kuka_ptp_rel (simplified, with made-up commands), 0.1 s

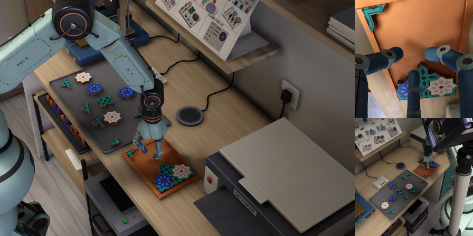R joints 26 39 105 7 30 6, 425 -218 61, 0 1 -100, 79 -61 0, 34, tips 0 -25 146, 21 13 146, -22 12 146. Torso joints 288. Base. Camera -240 -1265 1372, 43 59 -68, 82 -57 3

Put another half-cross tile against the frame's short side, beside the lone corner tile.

PTP_REL {A1 -3.02, A2 -1.49, A3 3.23, A4 -0.13, A5 -1.90, A6 6.49}
SET_thumb({thumb_x 0.0, thumb_y 1.6, thumb_z -0.9})
SET_index({index_x -1.6, index_y -1.4, index_z -0.6})
SET_middle({middle_x 1.7, middle_y -0.8, middle_z -0.9})
